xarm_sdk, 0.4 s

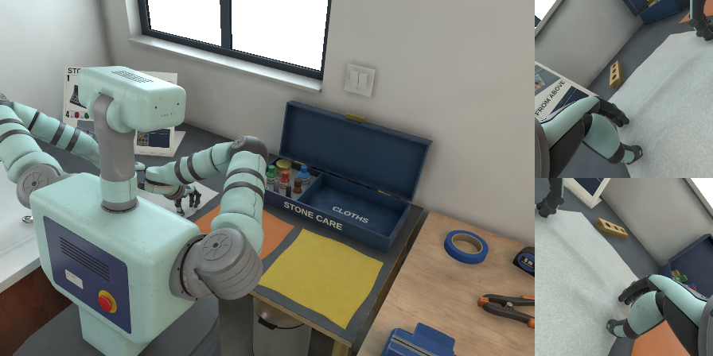R 387 169 13, 3 -1 -100, 100 2 3, 35, tips 13 18 104, 18 63 105, 4 68 105. L 389 370 13, 3 -1 -100, -100 -1 -3, 39, tips 12 -13 104, 17 -62 104, 4 -67 104. Base. Camera -350 -564 849, 70 43 -57, 54 -84 3
right.set_servo_cartesian([386.9, 169.0, 13.0, 178.4, 0.3, 90.9])
right.set_gripper_position(370)
right.move_thumb(13.0, 17.6, 103.9)
right.move_index(17.7, 62.7, 105.0)
right.move_middle(3.5, 68.0, 105.0)
left.set_servo_cartesian([388.7, 369.5, 12.7, -178.4, -0.3, -89.5])
left.set_gripper_position(414)
left.move_thumb(11.7, -12.5, 103.8)
left.move_index(17.2, -61.6, 104.3)
left.move_middle(3.7, -67.1, 104.4)
base.move(0.0, 0.0, 0.0)

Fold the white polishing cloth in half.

right.set_servo_cartesian([389.0, 169.6, 10.3, 178.2, 0.4, 90.9])
right.set_gripper_position(209)
right.move_thumb(13.3, 24.3, 103.1)
right.move_index(17.6, 55.6, 104.8)
right.move_middle(3.5, 61.0, 104.7)
left.set_servo_cartesian([391.3, 371.2, 10.7, -178.1, -0.3, -89.4])
left.set_gripper_position(82)
left.move_thumb(14.2, -31.5, 101.5)
left.move_index(17.3, -51.1, 103.5)
left.move_middle(3.7, -56.2, 104.4)
base.move(0.2, 0.0, 0.0)
